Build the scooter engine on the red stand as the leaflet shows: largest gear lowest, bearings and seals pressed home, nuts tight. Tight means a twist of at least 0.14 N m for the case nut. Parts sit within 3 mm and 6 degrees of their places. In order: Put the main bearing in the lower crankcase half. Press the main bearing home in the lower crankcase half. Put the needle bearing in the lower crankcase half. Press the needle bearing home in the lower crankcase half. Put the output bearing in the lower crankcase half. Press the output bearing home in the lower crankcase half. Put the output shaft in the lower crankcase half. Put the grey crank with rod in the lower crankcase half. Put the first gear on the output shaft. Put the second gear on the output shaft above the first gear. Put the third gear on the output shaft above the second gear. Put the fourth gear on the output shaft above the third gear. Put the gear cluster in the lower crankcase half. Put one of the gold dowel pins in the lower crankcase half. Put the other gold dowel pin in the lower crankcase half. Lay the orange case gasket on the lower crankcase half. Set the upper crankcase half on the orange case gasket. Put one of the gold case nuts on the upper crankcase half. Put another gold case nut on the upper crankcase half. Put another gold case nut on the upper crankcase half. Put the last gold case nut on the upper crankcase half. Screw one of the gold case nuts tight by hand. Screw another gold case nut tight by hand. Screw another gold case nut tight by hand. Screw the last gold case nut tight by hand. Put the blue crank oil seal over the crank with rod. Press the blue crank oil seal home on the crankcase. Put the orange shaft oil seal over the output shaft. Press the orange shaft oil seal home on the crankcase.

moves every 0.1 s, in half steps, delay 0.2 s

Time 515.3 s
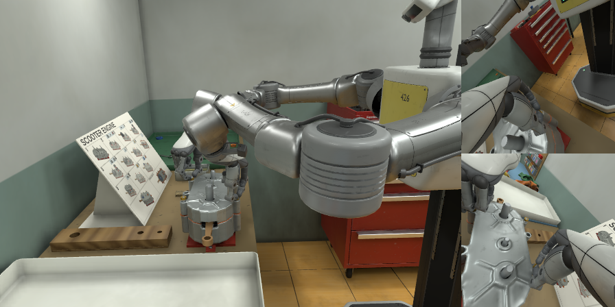C517 R470582476501600501422502437000t518539623i519562624m507547571r489545563e538538565 L503582438499600500437499422000t518460622i519437623m507453573r490455565e532530352

R503500500500562503500t500499500i500501500 L503500503498562499500i500499500
Ri500502500 Lt500501500i500498500
R503498500502504501500t500498500i500502500
Rt499496500i499504500 Lt500504500i500496500
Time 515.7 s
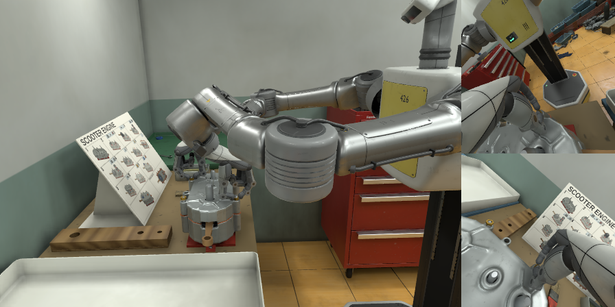C517 R470582476501600500400501490001t518538622i519563623m507547572r489545564e535542558 L502583439500600500405500470001t518461621i519435623m507453574r490455565e527532365

Rt499495500i499505500m500500503r500499503 Lt499504500
Rm500500505r500499505 Lm500500501r500500501
Rm500500505r500499505 Lt500502500m500500503r500501503
R503498500500498500500r500499504 Lm500500504r500501504
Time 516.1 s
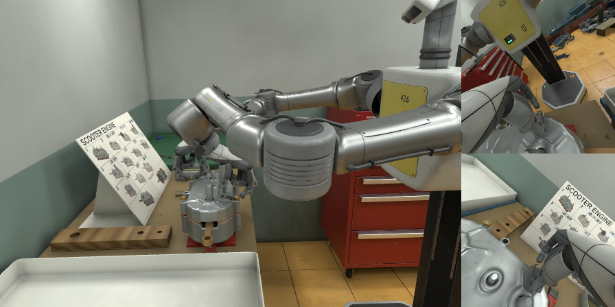C517 R470582476500600500400500491006t517534623i518567623m507547573r489545565e535542558 L503583439500600500405500470006t517465622i519432623m507453574r490455566e527532365

R503498500500470500500m500500502 L503498500500478500500m499500504r500501504e506494484
R503498500500432500500m500500502 L503498500500446500500
R503498500500406500500 L501496498500424500500i499500500m500500502
R503496500498400499500 L501498498502418501500m500500501
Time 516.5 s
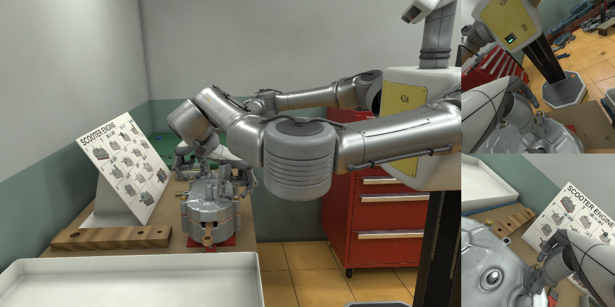C517 R470583476500600501403501477009t517532623i518569623m507546579r489543571e536540562 L503583439500600499408499460008t517467622i519431624m507453579r490457570e528531361

R500494500498398499500 L501498498502418501500e535494432
R500494500497398500500 L503498497503418500500t500501501
R500494500497398500500 L501498498503418500500
R501496498498400499500 L501498498502418501500
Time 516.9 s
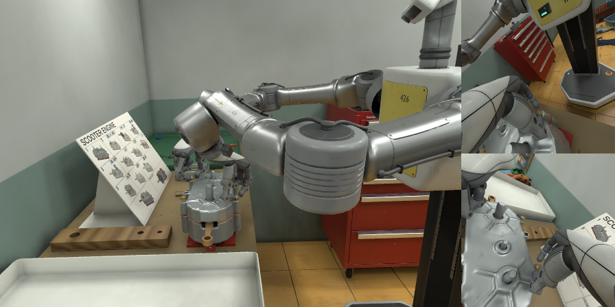C517 R470583476501600502442502418009t517532623i518569623m507546580r489543571e537534565 L503583439500600498445499416008t517467622i518431624m507453580r490457571e535529347

R501496498497398497500 L501498498502418501500
R501496498497398497500 L504498498503418503500
R503496497498398499500 L504498498503420503500
R504496495500398500500t500502499 L504498501502420501500t500499500
